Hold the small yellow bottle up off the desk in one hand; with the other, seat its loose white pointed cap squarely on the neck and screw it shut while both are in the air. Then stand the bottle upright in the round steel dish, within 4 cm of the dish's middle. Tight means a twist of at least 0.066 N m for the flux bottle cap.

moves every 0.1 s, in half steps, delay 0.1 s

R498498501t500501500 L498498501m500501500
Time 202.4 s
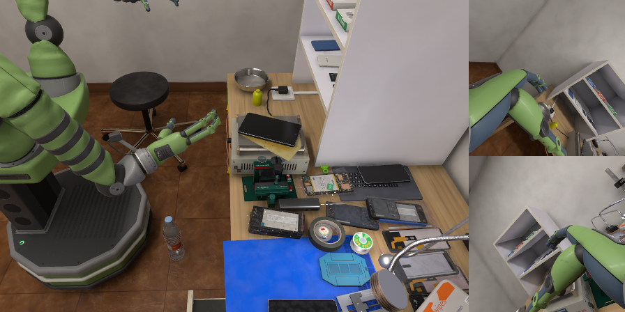C546 R476636413537508592586459469118t515472641i523610644m506610644e390562367 L432626576571519432432493427118t515527641i523390644m506390644e327540567

R500500506496500501500t500506502i500494500m500494500 L506502498t500495502i500506500m500506500
R505500520492502501500t500511502i500488500m500488500 L514506493502502499500t500489502i500512500m500512500
R513504544482504502500t500511504i500488500m500488500 L539516484506504498500t500489502i500512500m500512500
R521508573469506502500t500512501i500488500m500488500 L563528476508504497500t500491503i500512500m500512500
R531512593460506506500t500510500i500488500m500488500 L584536468512506498500t500490500i500512500m500512500
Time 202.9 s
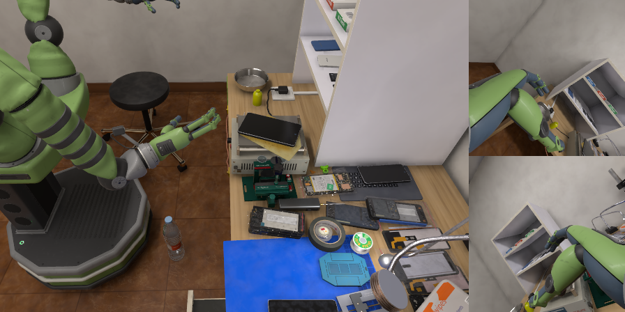C546 R479637420539518590586458471096t515485645i523596644m506597644e390560371 L439629573570520431431495428098t515516644i523404644m506404644e335541570

R534514603456506507500t500506498i500488500m500488500 L590538466512506498500i500512500m500512500
R534514603457502509500t500505499i500488500m500488500 L589538464512506498500t500495498i500512500m500512500
R533516601457500511500t500505501i500488500m500488500 L589538464511506496500t500496500i500505500m500505500
R537520599456498513500t500507499i500488500m500488500 L589540464511506496500t500493499i500505500m500505500
R537522599456494513500t500508499i500488500m500488500 L589540464511506496500t500490499
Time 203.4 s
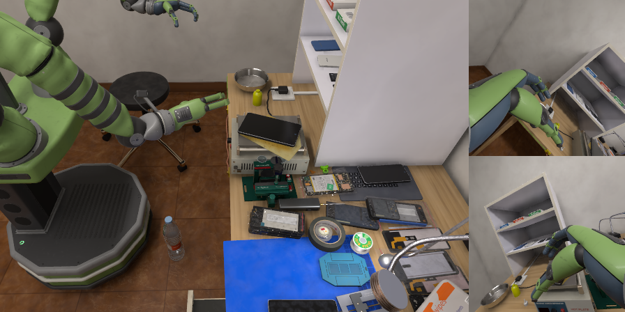C546 R487643441538547579588456484071t515493645i523579644m506579644e390555380 L458638566567525430427502432076t515509645i523418644m506418644e353546574

R536524597458492513500t500506500i500495500m500495500 L589540462512506498500t500493501
R538526595458490513500t500509501i500495500m500495500 L589542462512506498500t500498501i500503500m500502500
R539530592460488512500t500512502i500498500e532506573 L586542461512506498500t500489503i499509499m500505499
R538530590460484512500t500512501e537512574 L587542463511504496500t500498500i500502500m500501500
R537534587460482512500t500507501i499494498m500496499 L586542461511504496500t500490501i500505499m500503499
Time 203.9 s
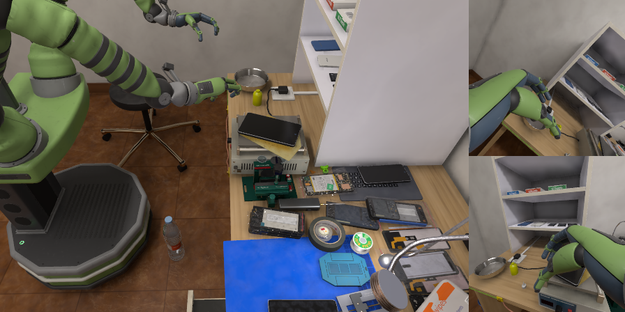C546 R496652464524577559593465508045t515509646i523569644m506569644e397555398 L481649557563531429423511437056t515495647i523426643m506423643e379556574

R537536582462480511500t500501500i500499500m500499500 L585544459511506496500t500503498i501495500m500497500
R537542580462480511500t500503501i500499500 L583546458512506498500
R535546577463478511500t500502500i501503501m500502500 L582546456514506497500t500505499
R533550571465476510500m500501500 L580546457514506497500e576552469
R534552560465474508500 L580550455512506498500e575556465
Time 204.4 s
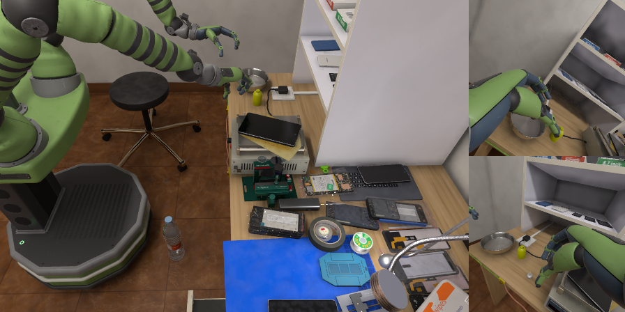C546 R503662481509592538593479530039t515513647i523567644m506568643e407563406 L499660548560536429421518442061t515497645i523421643m506420643e394565571

R534554554467474508500 L577550454512506498500
R531556551467472508500 L574552453511504496500
R526562544468472507500 L570556452511504496500
R523566536470470504500 L564560448511506496500
R518562526472472504500 L552558448512506498500
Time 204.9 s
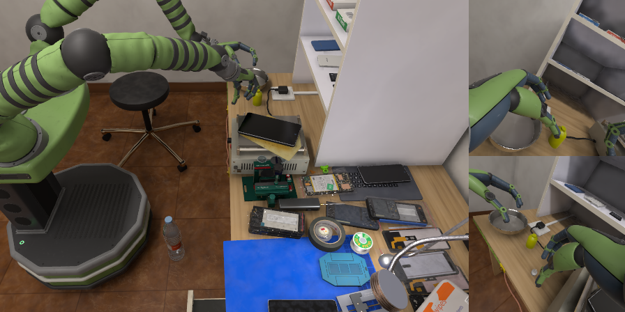C546 R510677491497599512584496554040t515514646i523568644m506568644e425587407 L517673538557541429418524448063t515498645i523421643m506420643e410579564

R514552516477476502500 L537552453510504499500
R508538510484482502500 L522538465508502497500
R504526505489488500500 L511526477
R501514504494494500500 L505512485
R500504500
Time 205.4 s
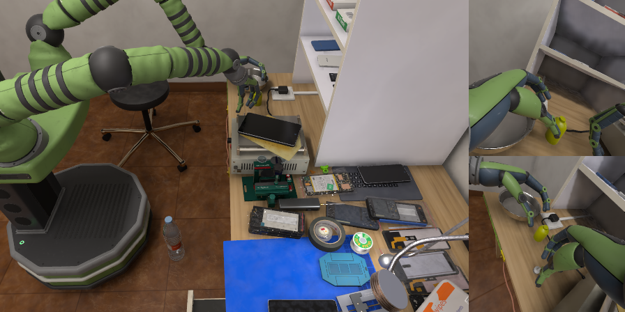C546 R513687494494600496575507566040t515514646i523568644m506568644e431601415 L524683529556545430417529452063t515498645i523421643m506420643e418590558

hold
hold
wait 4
R497496497 L496496499
hold
hold
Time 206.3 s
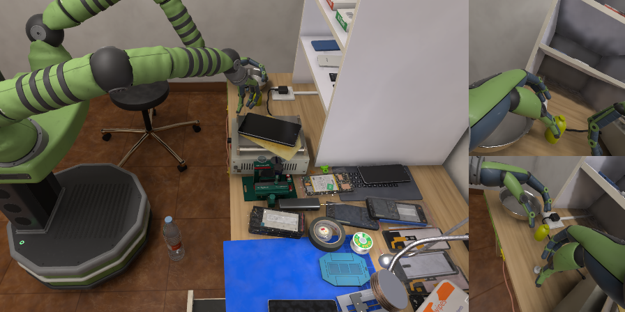C546 R513687494494600496574507566040t515514646i523568644m506568644e431602416 L524684529556544430417529452063t515498645i523421643m506420643e419590557

hold
R498508501t500503500i500497500m500497500 L502508489
R498518501i499498500m500499500 L504520475
R498530501t500502500i500498500m500498500 L508534461e522532471
R498534501t500503501i500498500m500499500 L507540455
R497534499t499500500i500499500 L506538458
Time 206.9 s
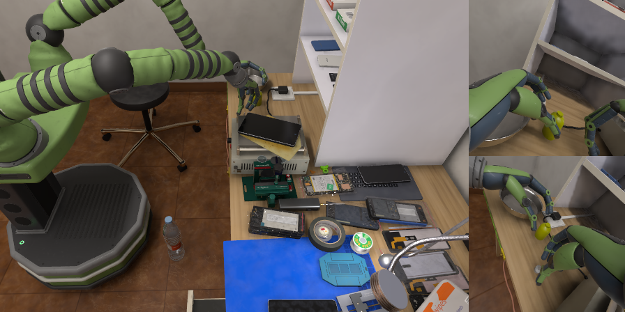C546 R513690494494600496574507566035t515516647i523566644m506567644e431603417 L525687525556544430417529452063t515498645i523421643m506420643e421593555

R498530501 L504532463
R497524499 L503520473
R497518499 L500514483t500497500i500502500m500502500
R497512499 L499504492t500495501i500505501m500504501
R497508499 Lt500495501
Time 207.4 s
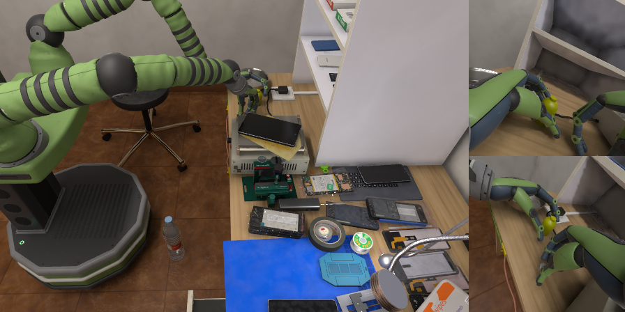C546 R513697494494600496574507566034t515516647i523565644m506566643e432607417 L526694518556544430417529452062t515498645i523421643m506421643e424599551

Lt500495500i500505500m500505500
Lt500496500i500506500m500505500
Ri500501500 Lt500496501i500506500m500505500
Lt499495500i500505500m500505500
Ri500502501 Lt499500500i500500499m500505500
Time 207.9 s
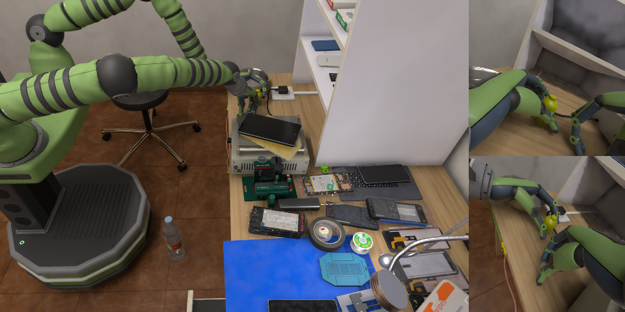C546 R513698494495600496574507566034t515516647i523564643m506566643e432607417 L526694517556544430417529452046t515490646i524429644m506428644e424599550

R499500498 Lm500505500
R499498498 Lt500498500i499504499m500501499
R499496498 Lt501492501i499507499m500501499
Ri501502501 Lt501487501i499509498m500502498
Lt501487501i499509498
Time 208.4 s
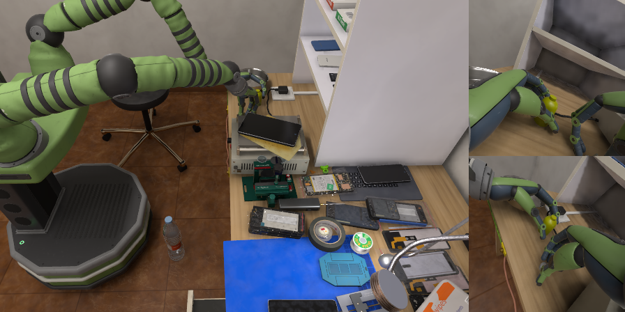C546 R513698494494600496574507566034t515516647i523565644m506566643e432607417 L526694517556545430417529452043t515489646i523431644m506431644e424599550

Rt500503500i500497500m500498500 Lm500504499
Rt500505500i500494500m500495500 Lt500490501i499510498m500505499
Ri500493499
Rt500505500i500494499m500495500
Rt500505500i500494500m500495500
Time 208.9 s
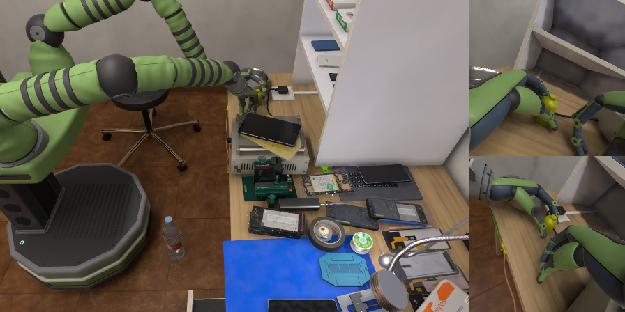C546 R513698494494600496574507566025t515520647i523560644m506562643e432607418 L526694517556544430417529452040t514486647i524431644m506431644e424599550

Rt500505500m500495500
Rt500505500i500495500m500495500
Rt500499500i500494500m500499500
Rt500501500i499498499
Rt501506500i499497498m500498499
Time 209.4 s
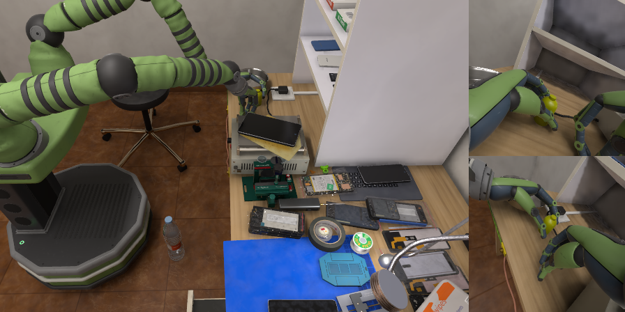C546 R513698494494600496574507566016t515524647i524553645m506556644e432607418 L526694517556544430417529452040t514486647i524431644m506431644e424599550

Rt501511500i499497498
Rt501508500i499497499
Rt500508500i499496498 Lt502492501m500505498
hold
L499496498
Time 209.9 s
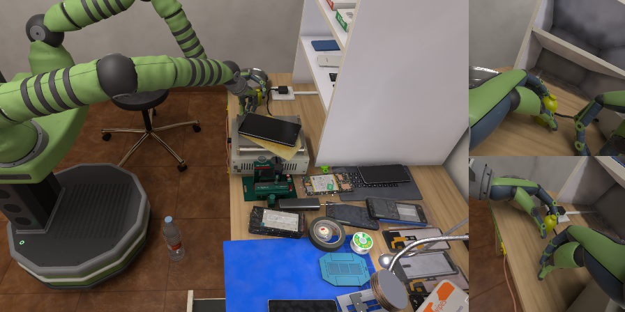C546 R513698494494600496574507566014t515526646i523554644m506556644e432607418 L526694517556544430417529452040t514486647i524431644m506431644e424599550

R497488499t501507500m500497498 L499488498
R497476499 L497476499
R497452499 L498456501
R497434499 L498438501
R497428499e493476492 L500434500
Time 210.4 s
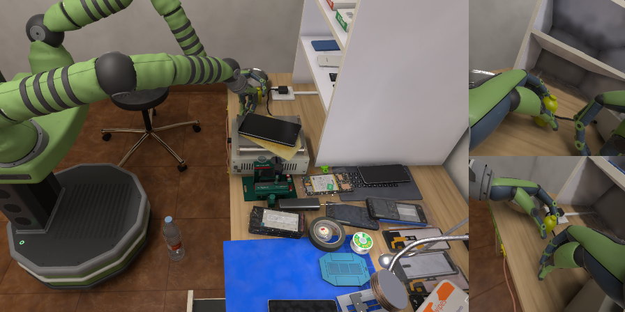C546 R513694494494600496574507566014t515526646i523553643m506556643e432605417 L526691517556544430417529452040t515486647i524431644m506431644e423596551

R498438501e495484493 L497442499
R499462498 L499464498
hold
hold
hold
